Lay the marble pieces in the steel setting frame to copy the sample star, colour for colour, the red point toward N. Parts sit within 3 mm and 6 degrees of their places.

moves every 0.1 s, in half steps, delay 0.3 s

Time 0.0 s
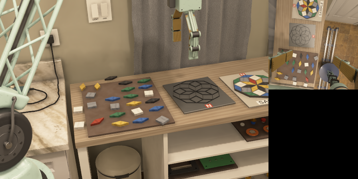C528 R539630557500600500519500402176e475480482

hold
B500500505
B500500517
B500500534
B500500550
B500500562
B500500569
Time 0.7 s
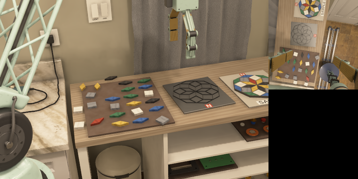C528 R535630561500600500522500403176e473480483

B500500572
B500500569
B500500561
B500500549
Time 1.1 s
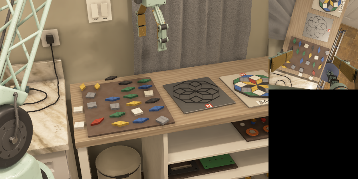C528 R509630579500600500537500407176e460480494

B500500534
B500500517
hold
hold
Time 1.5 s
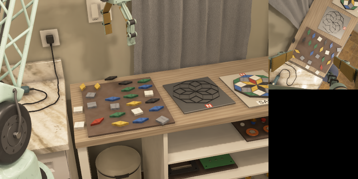C528 R474630596501600499554499416176e443480503

hold
hold
hold
R499504498
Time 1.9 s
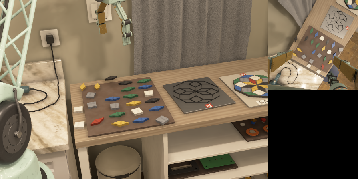C528 R471630597500600500556499417176e440480504

R498510492500498500460
R492526479500494500460
R484542467500492500460
R477560448500486500460
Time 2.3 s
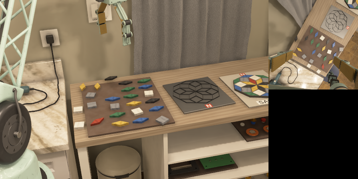C528 R471630597500600500556500417176e441480504

R473570433500482500460
R470574423500478500460
R467574422500476500460
R467574420500476500460
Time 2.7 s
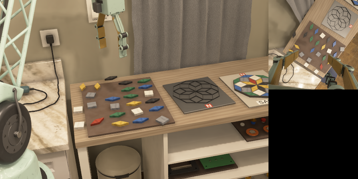C528 R468640589500600500562500422136e440480503

R467574420498476501500
R467574420498476501460
R467576422498476501460
R467574420498476501460
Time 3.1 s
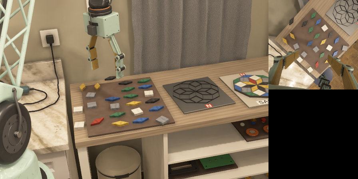C528 R461656572501600501575500434128e439479502

R468572424498476501460
R473568433498480501460
R477560442498486501468
R483544461498490501500
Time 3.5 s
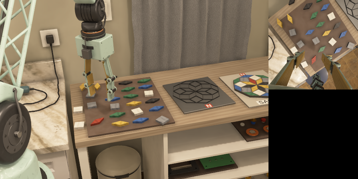C528 R455672555501600501586500448075e439481505

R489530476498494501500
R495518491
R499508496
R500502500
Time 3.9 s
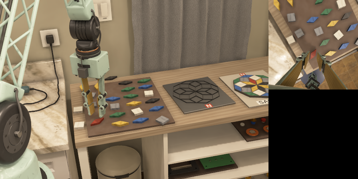C528 R451684545501600501590500457036e440486511

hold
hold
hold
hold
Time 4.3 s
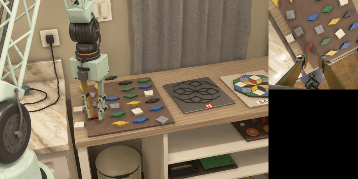C528 R450685544501600500590500457036e441487513

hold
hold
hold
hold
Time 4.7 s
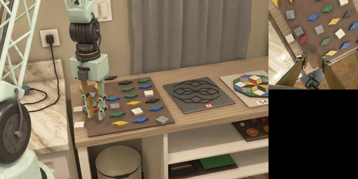C528 R450685544500600500590500457036e441487513

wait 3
R500496500
R499490502500500500497
R495480512
R489476528500502500500
R480484560500504500500
R472498583498506501500
R472512583498506501500
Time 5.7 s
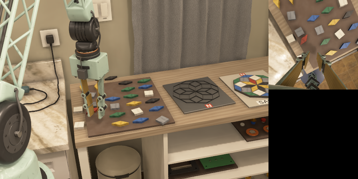C528 R450683545500600500590500457033e440486511

R479518564501506502500
R489518534
R496514514
hold
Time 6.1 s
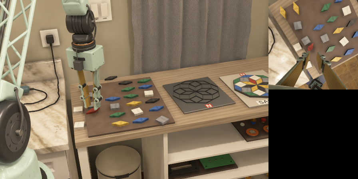C528 R445682559501600499589499454033e434488516

R500502500
hold
hold
R500510500
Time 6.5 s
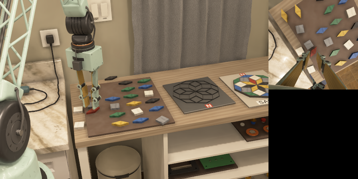C528 R443685564500600499588500453033e433491520

R502518499
R502524499
R500520500
R500516500
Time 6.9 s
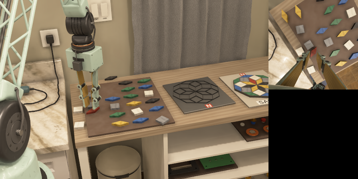C528 R443685564500600500588500453033e434492520

R500512500
R500506500
hold
R500500500
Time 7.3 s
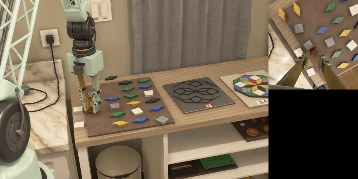C528 R443690564500600500588500453033e435495523

R500500500500500500489
hold
hold
hold
hold
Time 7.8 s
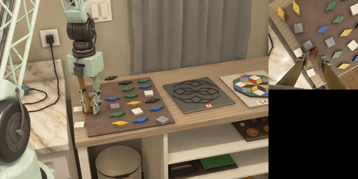C528 R443691564500600500588500453033e435495524

hold
R500502500502500499495
hold
hold
R500494500
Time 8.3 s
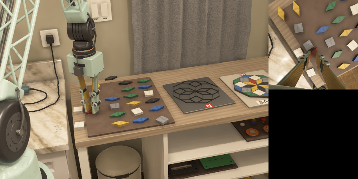C528 R443691564500600500588500453026e435495524

R502484499
R508468500
R518456503500496500500
R541454507498492501500
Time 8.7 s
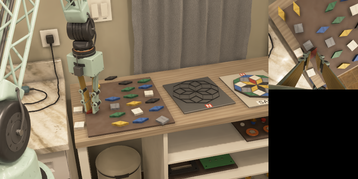C528 R443690564500600500588500453025e435495523

R568464512498486501500
R594482517498480501500
R607494517499474498500
R614500520501470498500
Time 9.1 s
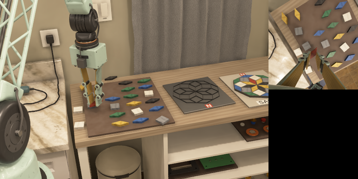C528 R449681565500600501590500456025e436490517

R616500519501468496500
R616500519501466496500
R614502520501464496500
R614502520501464496500
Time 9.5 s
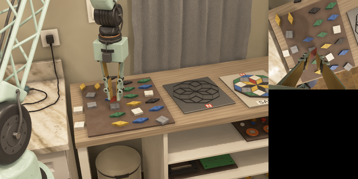C528 R471679569498600500597502475025e450492515

R614502520503466495500
R616500519503466495500
R613500518501466496500
R614502520501466496500
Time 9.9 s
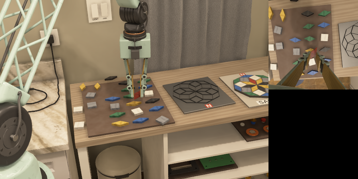C528 R495680574498600499600502501025e463497515

R614502520501466496500
R614502521503466495500
R614502520503466495500
R614504520503466495500
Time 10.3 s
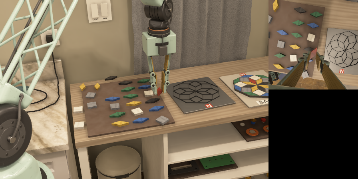C528 R519679578498600499597502525025e476504515

R612510520503468495500
R607520519503474495500
R596528516501478496500
R572532513503486495500
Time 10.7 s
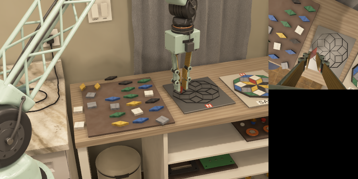C528 R539680582498600499589502546025e489513515

R546528510503492495500
R523518506
R507512502
hold
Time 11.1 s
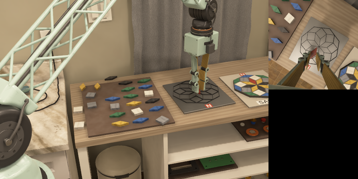C528 R560685585498600499580502560025e501525516

hold
hold
hold
hold
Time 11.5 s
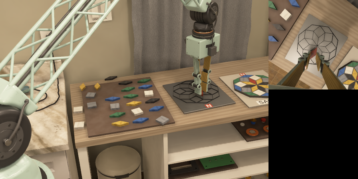C528 R562687586500600500579500561025e502527517

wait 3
R501506502
R499512502
R499516502
R500514500
R500510500
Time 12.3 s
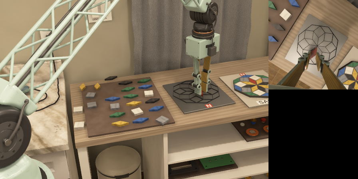C528 R562688586500600500579500561025e502528517

R500506500
hold
hold
R500500500500500500510
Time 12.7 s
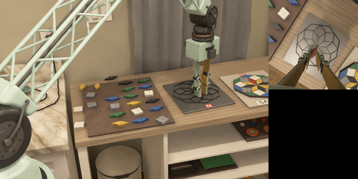C528 R561691586500600500579500561025e502530518

R500500500500500500505
hold
hold
hold
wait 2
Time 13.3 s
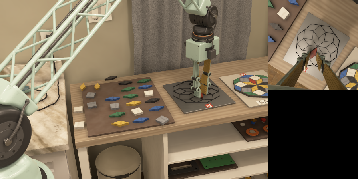C528 R561691586500600500579500561032e502530518

hold
R500494500
R498484501500500500506
R491468498500498500500
R479456498500496500500
R453454495500492500500
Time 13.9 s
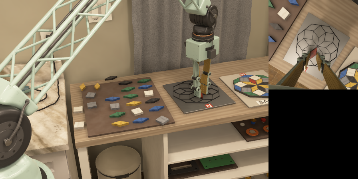C528 R561690586500600500579500561031e502529518

R424464490500486500500
R401478489498478501500
R390490486498472501500
R386500487497466503500
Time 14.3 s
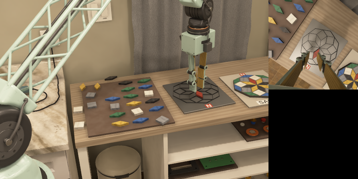C528 R555682585501600501577499564037e498522516

R385500485497464503500
R388500486497464503500
R385500485499462502500
R385502485499464504500
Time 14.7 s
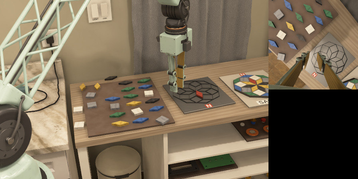C528 R532680582502600501561498579037e485510515

R385508485497466505500
R390516488497472505500
R399524487497476503500
R424528490499484502500
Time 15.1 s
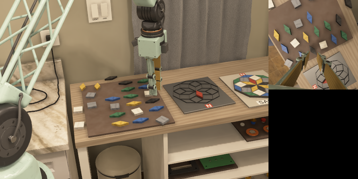C528 R508680579502600501539498592037e472502516

R448526494499492504500
R476520496
R491510498
R500504500
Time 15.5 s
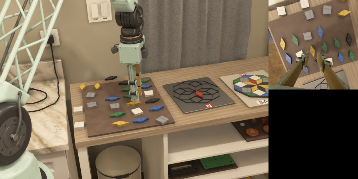C528 R489685576502600501524499597037e462500519

hold
hold
R500500500500498500500
hold
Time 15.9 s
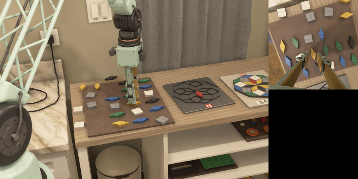C528 R487687576500600500524500597037e461501520

R500500500500500500500
hold
R500506500
R500512500
R500516500
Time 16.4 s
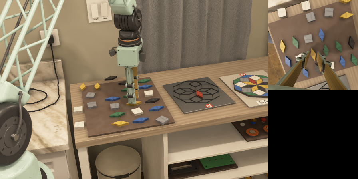C528 R487687576500600500523500597037e461501520

R500514500
R500510500
R500506500
R500504500
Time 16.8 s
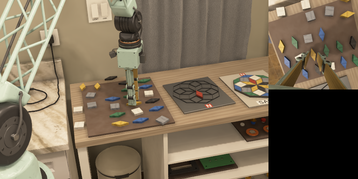C528 R487689576500600500524500597037e462503521

R500502500500500500486
hold
hold
hold
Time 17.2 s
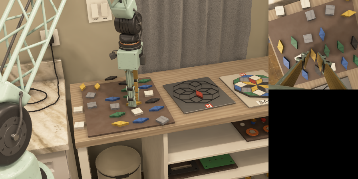C528 R487691576500600500524500597037e463504522

hold
R500500500500500500495
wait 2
R500494500
R502484499
R513466502
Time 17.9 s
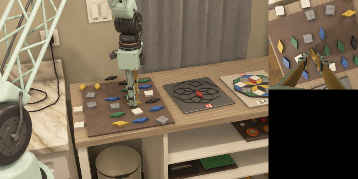C528 R487691576500600500524500597026e463504522

R529454506500502500500
R560456512500508500500
R588466516500514500500
R608480521498522501500
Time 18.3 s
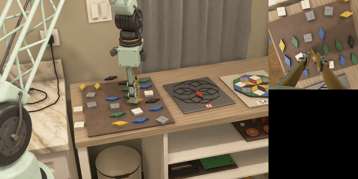C528 R489686576500600501524499597025e462501520

R612494522500530500500
R615502523501534498500
R615502523501536496500
R614500521501536496500
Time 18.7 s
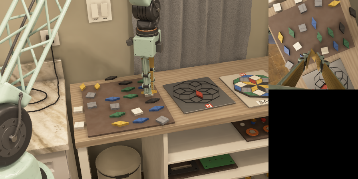C528 R508679580499600500536501593025e470502517

R612504522501536496500
R614506521503536495500
R615510523503534495500
R612520522503530495500
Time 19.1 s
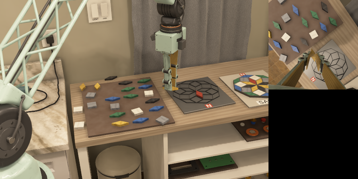C528 R531679585498600499558502581025e483510517

R610528521501524496500
R590532518503516495500
R566530514503508495500
R536522509
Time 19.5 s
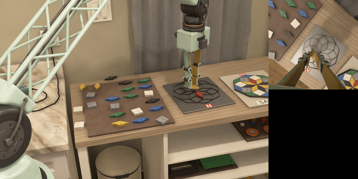C528 R551681589498600499574502567025e496522518

hold
R500502500
hold
hold
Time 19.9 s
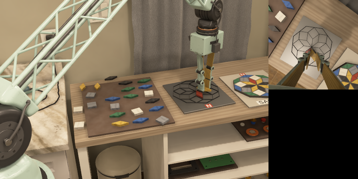C528 R566687593499600500579501562025e504534520

hold
R500506500
R500510500
R500512500
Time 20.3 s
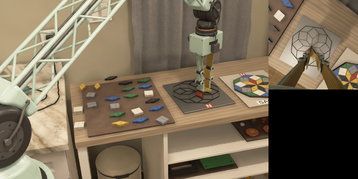C528 R566687593500600500579500562025e504533520

R500510500
R500508500
R500506500
hold
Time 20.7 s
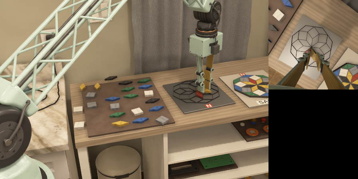C528 R566689593500600500579500562025e504534520

hold
R500502500500502500510
R500500500500502500505
R500500500500500500500
hold
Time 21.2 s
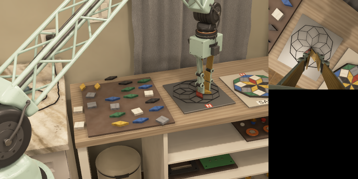C528 R566690593500600500579500562025e504535521

hold
hold
hold
hold
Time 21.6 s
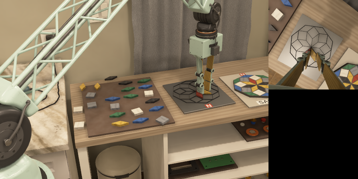C528 R566690593500600500579500561031e504535521

R500494500
R498486501500500500506
R491468498500494500500
R482456495500488500500
R458456491500476500500
R434468488500466500500
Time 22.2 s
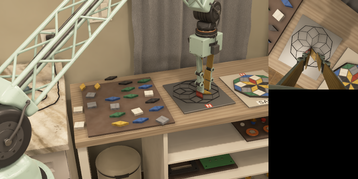C528 R566689593500600500579500561031e504534520

R408484483498462501500
R396492478498462501500
R390498477499460502500
R387498476497460503500
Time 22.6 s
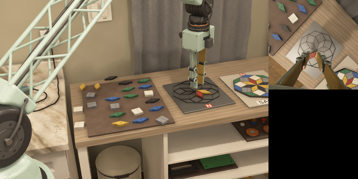C528 R556680590501600501565499576037e498524518

R387502476497460503500
R388508478497460503500
R394516478497460503500
R405522481497462503500
